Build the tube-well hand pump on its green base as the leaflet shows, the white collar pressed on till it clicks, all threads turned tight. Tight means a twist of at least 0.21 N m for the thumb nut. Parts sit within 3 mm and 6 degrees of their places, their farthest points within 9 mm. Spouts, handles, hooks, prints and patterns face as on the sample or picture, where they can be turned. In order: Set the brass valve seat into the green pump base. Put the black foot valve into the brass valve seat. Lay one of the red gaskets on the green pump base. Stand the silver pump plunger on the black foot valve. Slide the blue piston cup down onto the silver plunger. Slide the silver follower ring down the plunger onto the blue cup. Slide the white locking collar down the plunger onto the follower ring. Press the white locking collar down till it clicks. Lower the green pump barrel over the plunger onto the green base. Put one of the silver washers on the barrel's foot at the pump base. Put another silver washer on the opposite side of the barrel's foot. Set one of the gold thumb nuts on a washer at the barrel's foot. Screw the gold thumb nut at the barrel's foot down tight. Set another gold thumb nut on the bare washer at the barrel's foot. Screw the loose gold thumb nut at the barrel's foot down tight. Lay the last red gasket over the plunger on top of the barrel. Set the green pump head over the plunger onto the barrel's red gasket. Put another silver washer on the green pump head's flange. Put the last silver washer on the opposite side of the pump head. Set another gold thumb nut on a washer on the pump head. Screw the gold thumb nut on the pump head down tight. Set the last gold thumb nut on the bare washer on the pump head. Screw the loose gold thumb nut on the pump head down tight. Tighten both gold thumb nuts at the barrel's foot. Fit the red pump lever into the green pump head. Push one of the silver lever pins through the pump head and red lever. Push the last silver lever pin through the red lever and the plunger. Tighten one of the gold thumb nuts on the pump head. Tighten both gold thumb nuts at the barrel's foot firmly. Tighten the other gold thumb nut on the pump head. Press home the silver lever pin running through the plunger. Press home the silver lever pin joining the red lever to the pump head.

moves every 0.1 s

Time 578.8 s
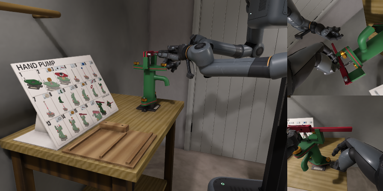C515 R531537525470577444413501549010t517528623i525565625m506544575r487540567e654511563 L518516496406500535465501406004t517465623i524442625m506447624r486457556e621508400

L499500499500502500500
hold
L500499500500501499500
L500499500500501499500
L500499500499502500500
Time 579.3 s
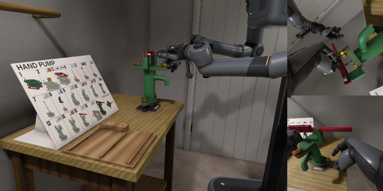C515 R531537525470577444413501549010t517528623i525565625m506544575r487540567e654511563 L518516495407501538462501407004t517465623i524442625m506447624r486457556e619507398

L500500500499502500500
hold
L499500500500502499500
hold
hold
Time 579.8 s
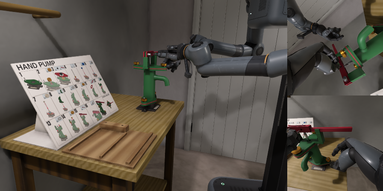C515 R531537525470577444413501549010t517528623i525565625m506544575r487540567e654511563 L518516495409502541459501409004t517465623i524442625m506447624r486457556e617506396

L500500499500501500500
L500499499500502500500
L500499499500502500500t501488497i499512496m500501500
L500500500500502499500
hold
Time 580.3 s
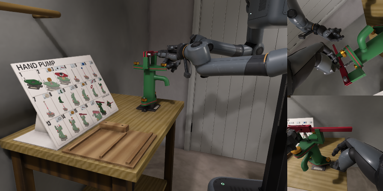C515 R531537525470577444413501549010t517528623i525565625m506544575r487540567e654511563 L518516495410503543457501410004t516465623i524442625m506447624r486457556e615505395

L499500500500501500500
L499499500500501500500
L498499500500501500500
L498500501500501500500
hold
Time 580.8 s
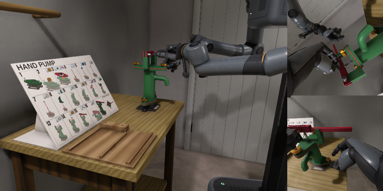C515 R531537525470577444413501549010t517528623i525565625m506544575r487540567e654511563 L517515495411503545455501411004t516465624i524442625m506447624r486457556e613504395

hold
hold
hold
Lt503488496
hold
hold
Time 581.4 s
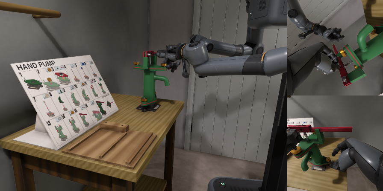C515 R531537525470577444413501549010t517528623i525565625m506544575r487540567e654511563 L517516495411503545455501411004t516465623i524442625m506447624r486457556e613504395

L500499499
hold
L499499499
L499499500
L498499501
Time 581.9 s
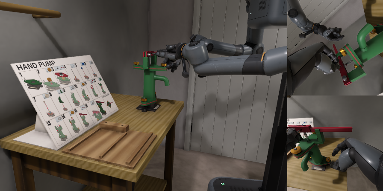C515 R531537525470577444413501549010t517528623i525565625m506544575r487540567e654511563 L517515495411503545455501411004t516465623i524442625m506447624r486457556e613504394

L498500501
L497500501
L496500501
L496499501
L496500501
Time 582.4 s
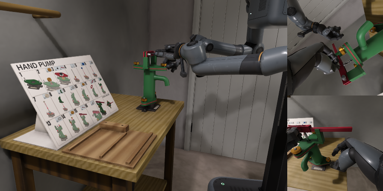C515 R531537525470577444413501549010t517528623i525565625m506544575r487540567e654511563 L515515496411503545455501411004t516465623i524442625m506447624r486457556e611504395

L496500501
L496500502
L495500502
L495500502
hold
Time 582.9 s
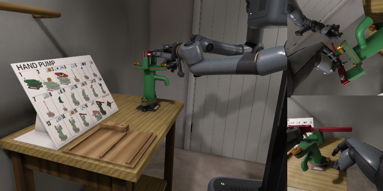C515 R531537525470577444413501549010t517528623i525565625m506544575r487540567e654511563 L513515497411503545455501411004t516465623i524442625m506447624r486457556e609504396

L499500500
hold
hold
Lt501494499i500506498m500501500
Lt500501500i500501500m500501500
Li500499500m500499500
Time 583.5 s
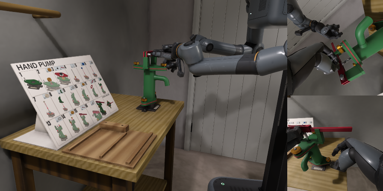C515 R531537525470577444413501549010t517528623i525565625m506544575r487540567e654511563 L512515497411503545455501411006t516467624i525441626m506447625r486457556e609504396

Lt500501500i500498500m500498500
Lt500501500i500498500m500496500
Lt500503500i500498500m500496500
Lt500508500i501492499m500487500r500501504
Lt500506500i501493499m500490500r500501505
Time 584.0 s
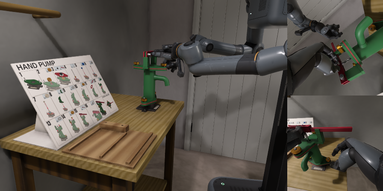C515 R531537525470577444413501549010t517528623i525565625m506544575r487540567e654511563 L512515497411503545455501411018t516472624i525436625m506438624r487458558e609504396

Lt501503500i500496499r500501505
Lr500501506
Lr500501505
Lt500499500r500501504
L502500499r500500502
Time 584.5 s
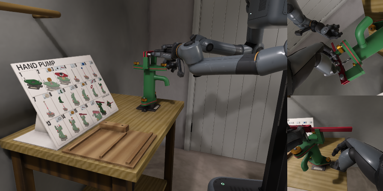C515 R531537525470577444413501549010t517528623i525565625m506544575r487540567e654511563 L512515497411503545455501411023t517473624i525433625m506434624r487460565e609504396

L505500498
L509500497r500500501
L511499498500498500500
L510500502500496501500
L506501509501495502500
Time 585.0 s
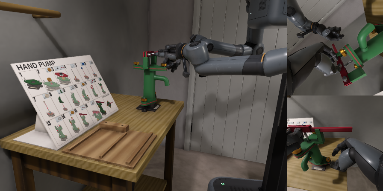C515 R531537524470577444413501548010t517528623i525565625m506544575r487540567e654511563 L517515496410503542458501409023t517472624i525433625m506434624r487460567e614505396

L502501513501494502500
L501501514501493501500
L501501511500495501500
hold
hold
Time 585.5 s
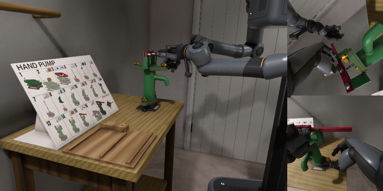C515 R531537525470577444413501549010t517528623i525565625m506544575r487540567e654511563 L517515501406500534466501406023t517472624i525433625m506434624r487460567e619510404

hold
hold
hold
L499500501
L497500501
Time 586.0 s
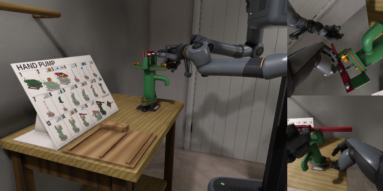C515 R531537525470577444413501549010t517528623i525565625m506544575r487540567e654511563 L517516501406500534466501406023t517472624i525433625m506434624r487460567e618510404

L496500501
L496500501
hold
L499500501
hold
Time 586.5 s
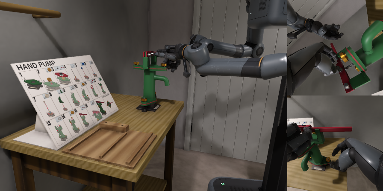C515 R531537525470577444413501549010t517528623i525565625m506544575r487540567e654511563 L516515502406500534466501406022t517472624i525433625m506434624r487460567e617510405

L499500500
hold
hold
Lt500501500
L502499498500499499500
L508496494501499497500
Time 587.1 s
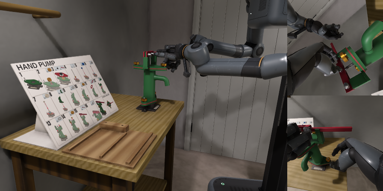C515 R531537525470577444413501549010t517528623i525565625m506544575r487540567e654511563 L516515501406501534466501406023t517473624i525433625m506434624r487460567e618510404

L510491490501498493500
L505485487501496490500
L499482486501495488500
L497482485501495486500
L497481485500495486500
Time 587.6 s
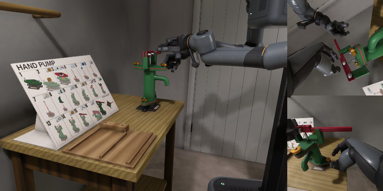C515 R531537525470577444413501548010t517528623i525565625m506544575r487540567e654511563 L518509495406518527474508404023t517473624i525434625m506434624r487460567e610500390

L497481486500495487500
L497481487501496487500
L498483487501496487500
L498487490500496490500
L499494495
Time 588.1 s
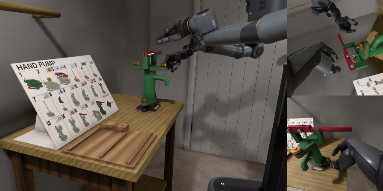C515 R531537525470577444413501549010t517528623i525565625m506544575r487540567e654511563 L517501487410540520484513402023t517473624i525434625m506434624r487460567e597482377

hold
hold
hold
Lt500501500i500498501m500501500
Lt500509502i501489503m500507496
Lt500523502i502475502m500521477
